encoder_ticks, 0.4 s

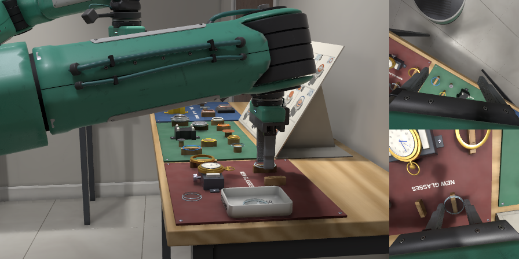R joints 98 11 -103 68 -78 82 -102, 694 -14 28, 1 0 -100, 38 92 0, 45. L joints 114 54 -93 115 110 -98 62, 491 247 183, 0 0 -100, 0 100 0, 110. Torso joints 556. Camera 72 -802 329, 48 85 -23, 87 -49 0
3167,2171,873,2822,1156,2982,886,45,3346,2660,984,3359,3296,931,2759,110,556

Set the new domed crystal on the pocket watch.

3172,2172,876,2820,1160,2989,884,43,3346,2660,984,3360,3296,931,2759,110,556
